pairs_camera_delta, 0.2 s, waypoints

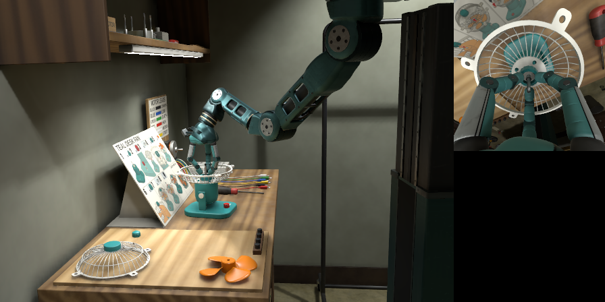R -71 63 1516, 4 98 19, 94 -10 32, 24, tips 0 -20 152, 18 10 153, -18 10 153. Base. Camera 495, -3 -98 -19

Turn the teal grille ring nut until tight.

position x=-2 y=+0 z=+1 rotation rx=-1.3 ry=-28.0 rz=-5.0 grip=-1 thumb thumb_x=+0 thumb_y=+0 thumb_z=+1 index index_x=+0 index_y=+0 index_z=+1 middle middle_x=+0 middle_y=+0 middle_z=+0 | base forward=+0 left=+0 turn_left=+0.0
